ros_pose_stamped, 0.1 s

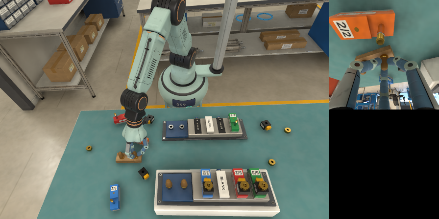R 482 -219 44, 33 -14 -93, 77 61 18, 15, tips 0 -15 146, 14 8 146, -13 8 146. Base. Camera 857 -22 758, -65 -8 -76, -3 100 -8
pose: {position: {x: 0.4817, y: -0.2194, z: 0.0444}, orientation: {x: 0.441, y: 0.878, z: 0.011, w: 0.184}}
gripper: {position: 0.0150}
thumb: {thumb_x: 0.0000, thumb_y: -0.0151, thumb_z: 0.1459}
index: {index_x: 0.0137, index_y: 0.0079, index_z: 0.1459}
middle: {middle_x: -0.0135, middle_y: 0.0078, middle_z: 0.1458}
base: {forward: 0.0000, left: 0.0000, turn_left: 0.000}

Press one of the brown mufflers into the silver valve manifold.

pose: {position: {x: 0.4813, y: -0.2192, z: 0.0583}, orientation: {x: 0.441, y: 0.878, z: 0.011, w: 0.184}}
gripper: {position: 0.0000}
thumb: {thumb_x: 0.0000, thumb_y: -0.0124, thumb_z: 0.1446}
index: {index_x: 0.0088, index_y: 0.0049, index_z: 0.1439}
middle: {middle_x: -0.0084, middle_y: 0.0049, middle_z: 0.1438}
